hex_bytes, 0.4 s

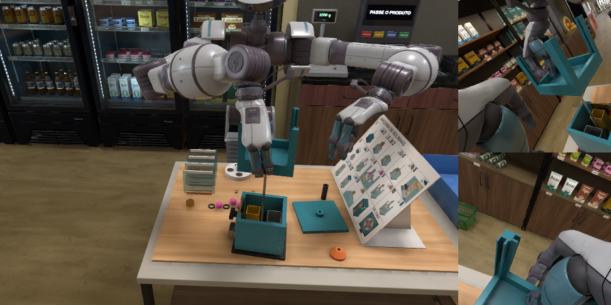R 95 444 704, 20 97 16, -13 19 -97, 4, tips 21 45 153, 32 70 154, 8 70 153. L 303 450 778, -23 95 -21, 69 31 65, 24, tips 22 -28 153, 22 -88 154, 9 -55 92. Base. Camera 764, 1 50 87, 100 -1 0

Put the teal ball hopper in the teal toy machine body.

7E08218B17FF7F4803FFF800800800800800800800800800800800800800800800CDE800800800800800800800800800800800800
